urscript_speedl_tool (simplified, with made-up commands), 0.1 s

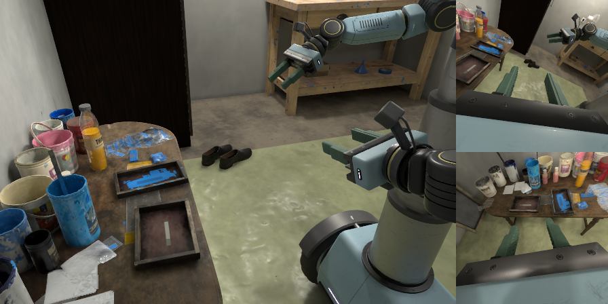R 146 311 909, -74 53 -41, -50 -3 87, 53. L 201 279 493, -32 24 92, 91 -20 37, 52. Camera 1166, 0 52 85, 100 0 0

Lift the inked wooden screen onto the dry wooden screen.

right: speedl(in_tool([0.153, 0.067, 0.056, -0.07, -0.09, -0.01]), a=5)
right: rq_move(133)
left: speedl(in_tool([0.011, -0.007, -0.003, 0.53, 0.29, -0.14]), a=5)
left: rq_move(135)
